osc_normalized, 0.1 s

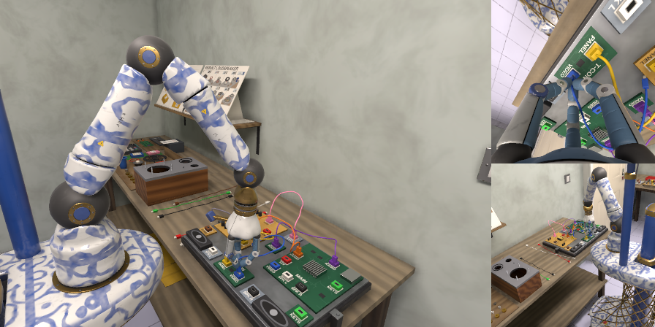R 383 -140 97, -7 2 -100, 99 14 -7, 1, tips 0 -10 148, 6 4 146, -7 4 146. Base. Camera 17 -637 588, 57 75 -33, 80 -60 2

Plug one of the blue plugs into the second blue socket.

[0.000, -0.007, -0.003, 0.050, -0.002, -0.008, 1.00, 0.000, 0.000, 0.000, 0.000, 0.000, 0.000, 0.012, -0.006, -0.005, 0.000, 0.000, 0.000]
